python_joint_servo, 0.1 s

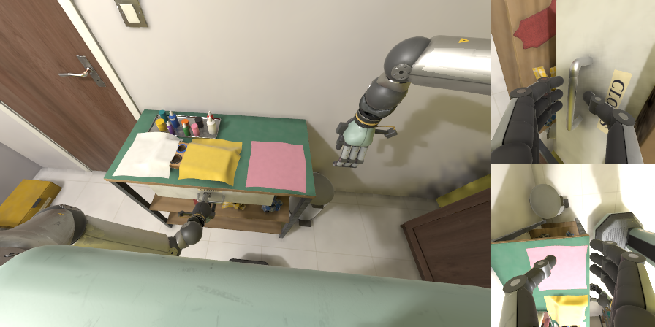R joints 114 46 -120 106 -74 12 -33, 517 -277 999, -1 0 -100, -100 1 1, 53, tips 0 -36 145, 23 34 146, 0 34 146, -23 34 146. L joints 31 43 -112 98 55 -48 -118, 441 205 685, 77 0 -64, 64 0 77, 31, tips 0 25 145, 23 -24 147, 0 -24 147, -23 -24 147. Torso joints 775. Base. Head 5 56. Camera 125 6 1489, 56 5 -83, 9 -100 0
right.servo_j([1.983, 0.805, -2.092, 1.842, -1.291, 0.216, -0.572])
right.gripper.move(0.053)
right.move_thumb(0.000, -0.036, 0.145)
right.move_index(0.023, 0.034, 0.146)
right.move_middle(0.000, 0.034, 0.146)
right.move_ring(-0.023, 0.034, 0.146)
left.servo_j([0.541, 0.755, -1.948, 1.705, 0.958, -0.840, -2.058])
left.gripper.move(0.031)
left.move_thumb(0.000, 0.025, 0.145)
left.move_index(0.023, -0.024, 0.147)
left.move_middle(0.000, -0.024, 0.147)
left.move_ring(-0.023, -0.024, 0.147)
torso.move(0.775)
base.move(0.000, 0.000, 0.000)
head.move(0.088, 0.977)

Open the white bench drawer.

right.servo_j([1.984, 0.806, -2.092, 1.843, -1.291, 0.216, -0.572])
right.move_index(0.023, 0.035, 0.146)
right.move_middle(0.000, 0.035, 0.146)
right.move_ring(-0.023, 0.035, 0.146)
left.servo_j([0.541, 0.756, -1.949, 1.710, 0.960, -0.843, -2.061])
left.gripper.move(0.021)
left.move_thumb(0.000, 0.019, 0.145)
left.move_index(0.023, -0.018, 0.147)
left.move_middle(0.000, -0.018, 0.147)
left.move_ring(-0.023, -0.018, 0.147)
